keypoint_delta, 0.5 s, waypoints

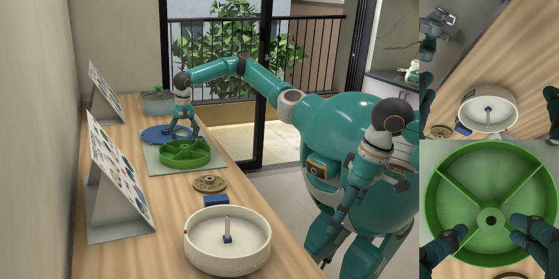R -101 579 1378, 0 100 0, 96 0 26, 51, tips 0 -35 146, 12 33 147, -12 33 147. L 290 452 667, -19 97 13, -58 -1 -82, 126, tips 0 75 145, 12 -74 147, -12 -74 147. Base. Camera 675, 0 39 92, 100 -1 0

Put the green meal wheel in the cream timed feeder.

R501537499497500499506500500t500500500i500500500m500500500 L500500500 B500500500
